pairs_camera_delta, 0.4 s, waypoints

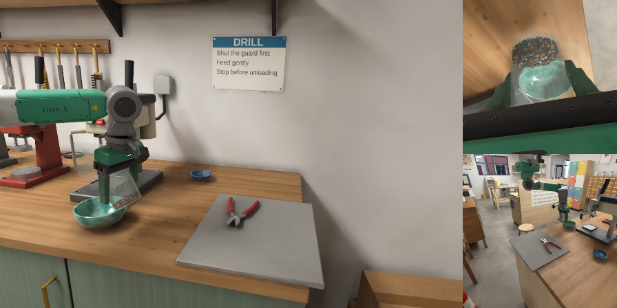R -279 95 670, -17 93 32, -43 23 -87, 76. Camera 1239, 3 -96 -26

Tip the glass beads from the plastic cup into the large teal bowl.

position x=+3 y=+8 z=+6 rotation rx=-7.2 ry=+0.8 rz=-16.7 grip=-5
